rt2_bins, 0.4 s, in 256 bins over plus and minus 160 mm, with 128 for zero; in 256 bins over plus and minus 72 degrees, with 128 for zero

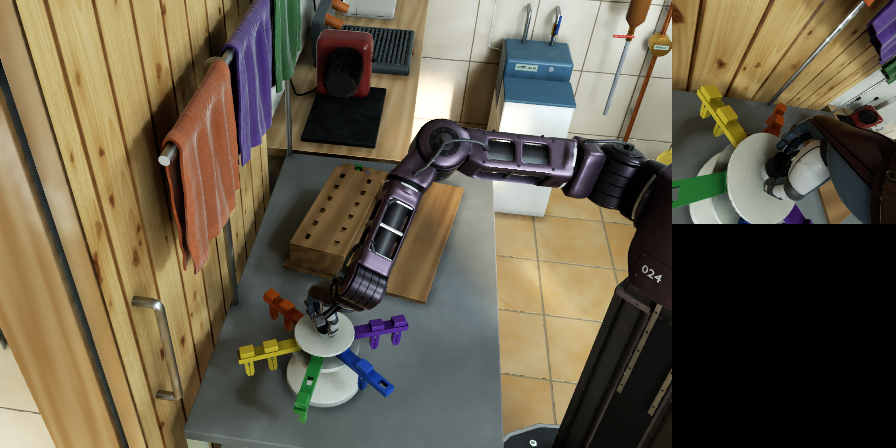R 514 -411 159, 0 -1 -100, -16 -99 1, 38, tips 12 13 105, 20 64 105, 6 64 106, -8 34 51, -18 33 46. Base. Camera 1052 212 1093, -51 -57 -65, -75 66 2

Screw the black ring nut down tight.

0 128 129 127 129 128 185 135 128 128 128 128 128 128 128 128 128 128 128 130 128 128 128 128 128 128
